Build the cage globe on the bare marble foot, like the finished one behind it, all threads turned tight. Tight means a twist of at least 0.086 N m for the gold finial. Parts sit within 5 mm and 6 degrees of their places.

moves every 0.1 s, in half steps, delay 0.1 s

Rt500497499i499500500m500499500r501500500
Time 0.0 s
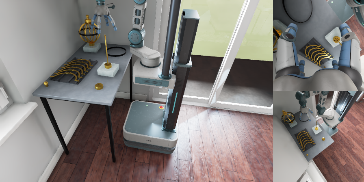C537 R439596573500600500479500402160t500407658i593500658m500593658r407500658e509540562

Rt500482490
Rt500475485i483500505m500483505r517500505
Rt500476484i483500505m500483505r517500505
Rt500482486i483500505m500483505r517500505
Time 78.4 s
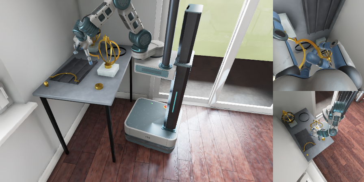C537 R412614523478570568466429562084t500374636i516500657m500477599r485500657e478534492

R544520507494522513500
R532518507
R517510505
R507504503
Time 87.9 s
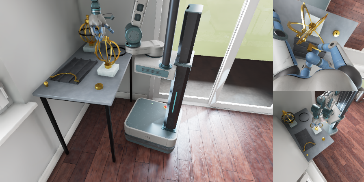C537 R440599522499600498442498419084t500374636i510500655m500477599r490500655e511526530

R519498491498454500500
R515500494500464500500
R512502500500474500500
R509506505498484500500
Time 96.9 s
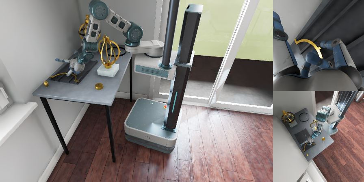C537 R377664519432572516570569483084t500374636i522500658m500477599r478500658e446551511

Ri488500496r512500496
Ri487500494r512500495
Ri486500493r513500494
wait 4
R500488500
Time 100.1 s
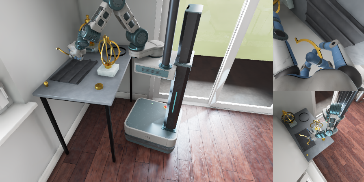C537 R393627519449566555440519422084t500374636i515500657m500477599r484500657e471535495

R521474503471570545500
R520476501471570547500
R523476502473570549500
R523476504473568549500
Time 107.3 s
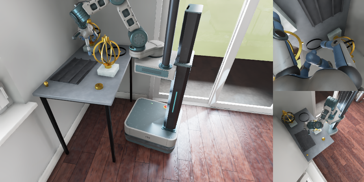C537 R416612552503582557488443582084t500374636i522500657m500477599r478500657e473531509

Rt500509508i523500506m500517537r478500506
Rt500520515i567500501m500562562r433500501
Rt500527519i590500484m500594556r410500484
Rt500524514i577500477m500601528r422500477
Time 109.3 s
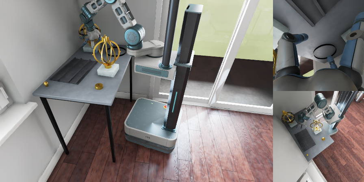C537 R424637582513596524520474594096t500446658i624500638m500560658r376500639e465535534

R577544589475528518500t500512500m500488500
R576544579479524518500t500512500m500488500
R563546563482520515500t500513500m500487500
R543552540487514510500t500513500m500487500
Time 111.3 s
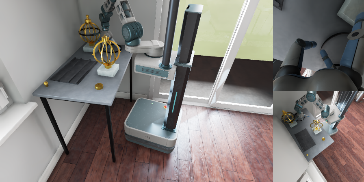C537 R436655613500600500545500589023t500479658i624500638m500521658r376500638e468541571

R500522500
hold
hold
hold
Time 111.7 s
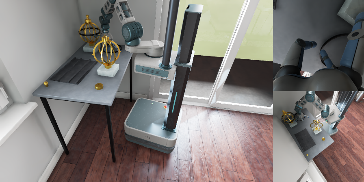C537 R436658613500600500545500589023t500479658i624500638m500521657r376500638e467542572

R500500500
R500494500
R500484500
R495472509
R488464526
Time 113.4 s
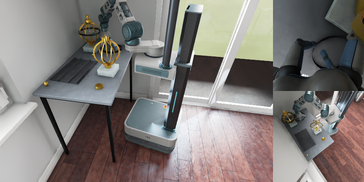C537 R431657621497600502545500589023t500479658i625500637m500521657r376500638e466544576

R519480507497490492500
R543480513497478496500i499500500
R568490521500462498500i501500499
R581496527500446498500
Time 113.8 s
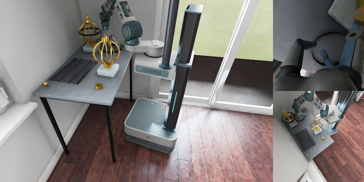C537 R437653623499600500534500594023t500479658i623500639m500521657r376500638e468542577

R570494517500430498500e531488505
R545488503500418500500
R530484485500416498500
R527488477500422498500
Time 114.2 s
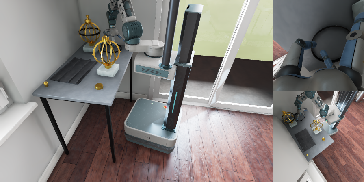C537 R450651626499600500482500598023t500479658i624500638m500521657r376500638e475539578

R527506479500440498500
R526528488500462500500
R517538495500482500500
R506536499
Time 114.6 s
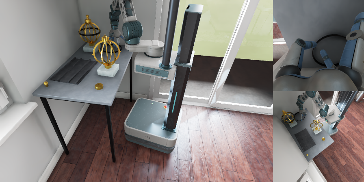C537 R455654622500600500446500584023t500479658i624500638m500521657r376500638e477537576

R500520500
hold
R500500500
hold
hold
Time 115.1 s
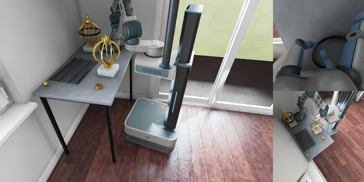C537 R455658622500600500445500584023t500479658i624500638m500521657r376500638e476538579

R500518500
R500534498
R500540498500500498500
R500534498
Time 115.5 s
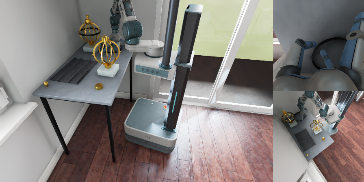C537 R455662622500600500445500584023t500479658i624500638m500521657r376500638e475540581

R500520500
R500508500
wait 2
Rt500505500m500496500
hold
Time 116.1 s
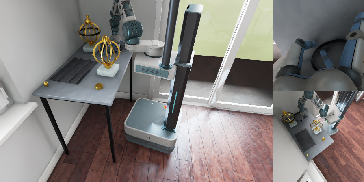C537 R455666622501600500445500584023t500479657i624500638m500521657r376500638e474543583

Rm500496500
Rt500505500m500496500
Rt500505500m500496500
R500504500m500496500
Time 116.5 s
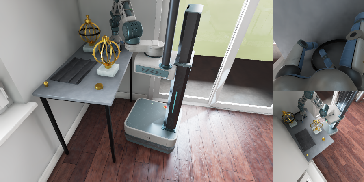C537 R456666622501600500445500584012t500485657i624500638m500516657r376500638e474543583

Rt500505500m500496500
Rt500504500m500496500
Rt500504500m500496500
Rt500504500m500496500
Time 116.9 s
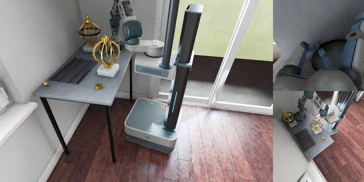C537 R456666622501600500445500584003t500490657i624500638m500512657r376500638e474543583

Rt500499500m500496500
Rt500509495i499500501m500487492r503500502
Rt500518488i496500504m500473481r507500506
Rt500526481i493500506m500464470
Ri492500506m500466471r507500505
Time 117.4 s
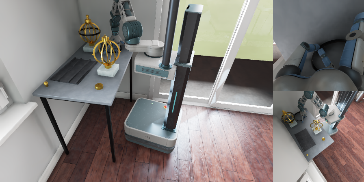C537 R456666622501600500445500584000t500492656i622500640m500509656r380500641e474543583

Rt500524483i493500506m500466472r507500505
Ri493500505r507500505
Ri493500505r507500505
Ri493500505r507500505
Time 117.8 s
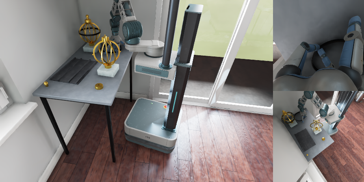C537 R456666622501600500445500584000t500493656i613500647m500508656r388500647e474543583

R500498500i493500505r507500504
R500486500i493500504r507500504
R500468500i498500501r508500504
R500446500
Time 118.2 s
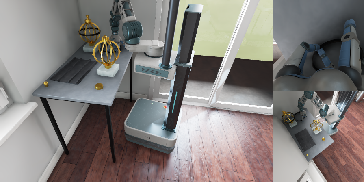C537 R456664622501600500445500584000t500493656i605500653m500508656r395500652e474542583

R500432500i498500501r506500503
R500434500
R500448500
R500470500i497500501m500465471
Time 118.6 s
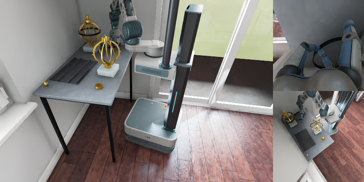C537 R456650622501600500445500584000t500494655i603500653m500509656r402500655e478535575

hold
hold
Ri496500502
hold
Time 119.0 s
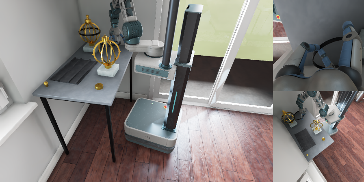C537 R456649622501600500445500584000t500494655i601500654m500509656r402500655e479534574

R504492499
R512476498
R526456496
R537440492
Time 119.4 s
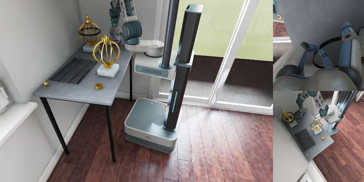C537 R458644622501600500445500584000t500494655i598500656m500509656r402500655e481532571

R548422486498496500500
R558404481498488502500t500522485m500464470
R557398477496468503500
R548402474494442503500
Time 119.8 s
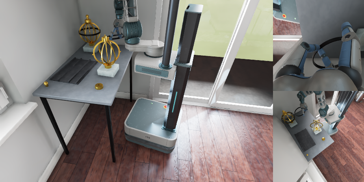C537 R468627619499600500440500580000t500493655i598500656m500509656r402500655e488527562

R536416474494424503500
R526428473492416503500
R518438473493412505500
R512444474493410505500e504498477
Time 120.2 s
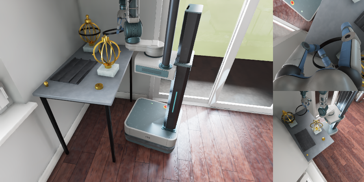C537 R475610613498600495407500537000t500493655i598500656m500509656r402500655e494524551

R507450470493408505500e501500480
R501456469493408505500
R498462472495408505500
R495466470495410505500
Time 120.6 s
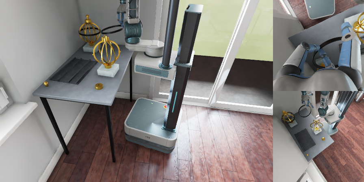C537 R476600607500599489405497471000t500493655i598500656m500509656r402500655e495524545

R491468467493410505500
R488468465493408505500
R486472464493408505500
R483476460493410505500
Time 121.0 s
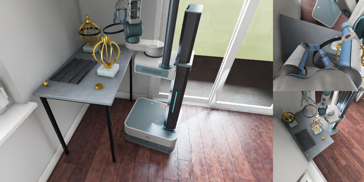C537 R474593600504599487444491418000t500493655i598500656m500509656r402500655e498524542

R481478460492410503500
R481480460492408503500e549508512
R481484458492408503500t500521486m500462468e532504509
R476488453492408503500e510502500
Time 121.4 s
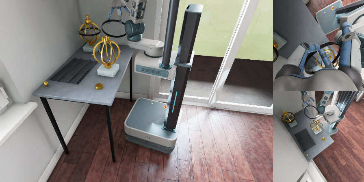C537 R471588591511599488507487401000t500494655i598500656m500511658r402500655e508526543

R475490447490406500500t500522484m500461468e506500499
R480490438489400496500t500518487m500456466r505500503
R473486444494400499500t500513491m500461468r505500503
R467488447494404501500r503500502
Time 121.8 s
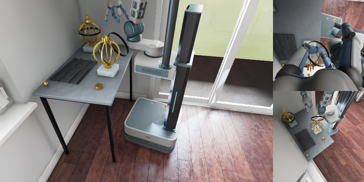C537 R465585581517598491565483426000t500503650i598500656m500512658r400500654e510526542

R460492440494406501500
R459496436494410499500
R459498434494412499500
R454500428494414499500
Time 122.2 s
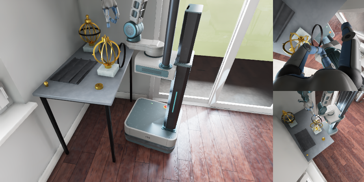C537 R458583568520598501597480483000t500503650i598500656m500512658r402500656e511526545

R451502421496416499500t500508494i495500502m500467476r505500502
R448504415496418499500t500502498i492500503m500476484r508500503
R445508408495426497500t500496501i492500503m500485490r508500503
R441512396495436497500t500491504i492500503m500495496r508500503
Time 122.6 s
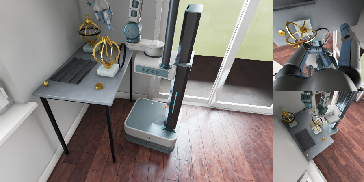C537 R448583551518598511588479543000t500501650i593500658m500512658r407500658e504524548

R439516386498454498500t500490505i503500499m500498498r497500499
R438518378498478500500t500490506i534500479m500499501r466500479
R443526384
R455536398m500499502
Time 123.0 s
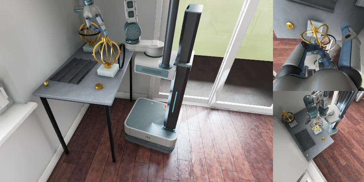C537 R434587524517597515572478566002t500490656i613500647m500511658r387500647e483525541

R471542434t500501500m500497500
R485540472t500502500
R495540495m500497499r498500499e457530533
R500540502t500502498m500492496r499500500e472532537
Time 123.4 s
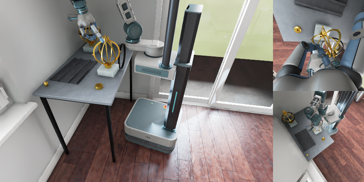C537 R430595515516598515572478566000t500490657i623500638m500509658r377500638e472529541

R503536504t500512492i498500502m500477485r503500503e480532528
R502532500t500521485i495500504m500465473r507500506e487528518
R500528498t500516490i493500505m500473480e490526512
R500522500t500509494i493500505m500482488r507500505e495520509
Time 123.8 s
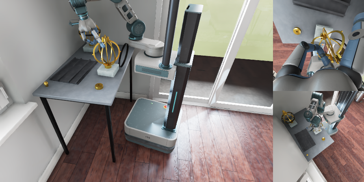C537 R431602515516598515573478565000t500492655i621500641m500505656r380500641e467536546

R500514500t500503498i493500505m500492494r507500505
Rt500497500i493500505m500500499r507500505
Rm500501499r507500505
Rt500498500i497500502r507500505
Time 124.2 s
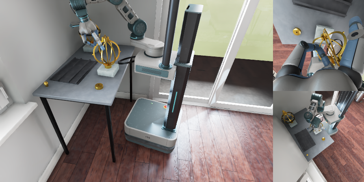C537 R431605515516598514573478565000t500490655i613500646m500506656r388500647e466539547

Ri499500501m500499499r504500503
Rt500509495m500485491r499500500
Rt500518488i499500501m500472479r500500499
Rt500522485i497500502m500467472r501500501
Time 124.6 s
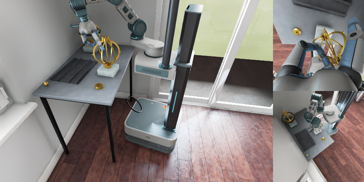C537 R431605515516598514573479565000t500490654i611500648m500504655r391500650e466539547

Rt500515490i493500504m500476481r506500503
Rt500509494i493500504m500484488r507500504
Rt500503498i493500504m500493495r508500504
Rt500497501i492500504m500503500r508500504
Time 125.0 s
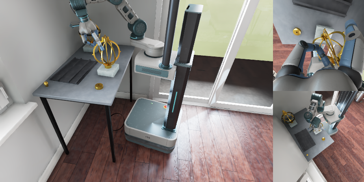C537 R431605515516598514573479565000t500490654i605500651m500504654r397500653e466539547

Rt500496502i495500503m500504501r504500502
Ri500500501r498500499
Rt500501500i507500497m500498499r492500495
Rt500513493i508500496m500482488r490500494
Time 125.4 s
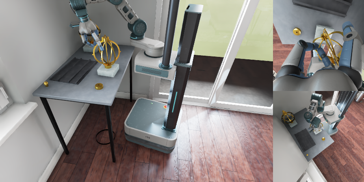C537 R431605515516598514573479565001t500487655i602500654m500507655r399500654e466539547

Rt500522486i504500498m500469476r495500497
Rt500521486i496500502m500470475r504500502
Rt500514491i492500504m500478484r508500504
Rt500508495m500487491
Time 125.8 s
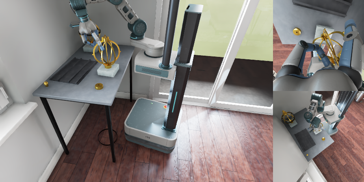C537 R431605515516598514573479565000t500491654i604500652m500503653r396500652e466539547

Rt500502499i492500504m500496497r508500504
Rt500496502i492500504m500505502r508500503
Rt500496502i498500501r502500501
Ri507500496r493500497
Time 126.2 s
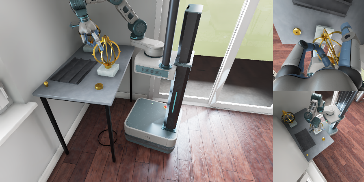C537 R431605515516598514573479565000t500488655i595500657m500506654r405500656e466539547

Rt500507496i513500493m500490494r487500494
Rt500518489m500475482
Rt500524484i503500498m500467473r497500498
Rt500517489i492500504m500475480r507500504
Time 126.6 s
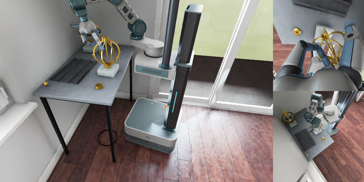C537 R431605515516598514573479565000t500490654i606500651m500503653r394500652e466539547

Rt500511493i492500504m500483488r508500504
Rt500505498i492500504m500492495r508500504
Rt500499501i492500503m500501500r508500504
Rt500496502i494500503m500505502r506500502
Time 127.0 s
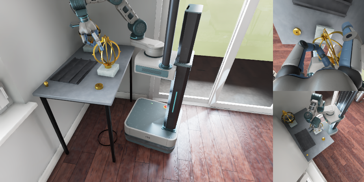C537 R431605515516598514573479565000t500489655i597500656m500504653r403500656e466539547

Ri504500499r497500498
Rt500499500i511500495m500500499r489500494
Rt500512493i513500493m500483489r486500493
Rt500522486i507500496m500470477r492500496
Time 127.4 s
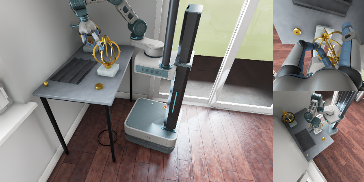C537 R431605515516598514573479565001t500487655i601500654m500507654r399500654e466539547

Rt500521486i498500501m500471477r502500501
Rt500514491i492500504m500480485r508500504
Rt500508495m500489492
Rt500502499i492500504m500497498r508500504
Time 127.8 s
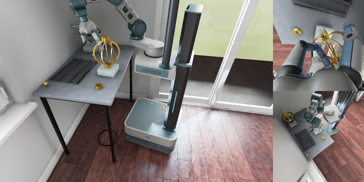C537 R431605515516598514573479565000t500490654i600500655m500503652r400500654e466539547

Rt500496502i492500503m500506503r508500503
Rt500496502i499500501m500506503r501500501
Ri507500497r493500497
Rt500507497i513500494m500491495r487500494
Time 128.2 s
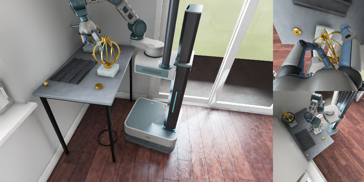C537 R431605515516598514573479565002t500486656i595500657m500507654r405500657e466539547

Rt500518490m500475483
Rt500524484i503500498m500466473r497500498
Rt500517489i495500503m500475481r506500503
Rt500511493i492500504m500484488
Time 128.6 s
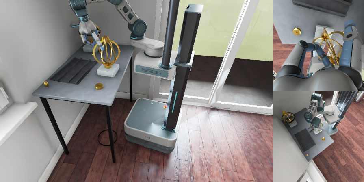C537 R431605515516598514573479565000t500490654i605500652m500503652r395500652e466539547

Rt500505497i492500504m500493495r508500504
Rt500499501i492500504m500501501r508500504
Rt500496502i496500502m500506503
Ri503500498r497500498
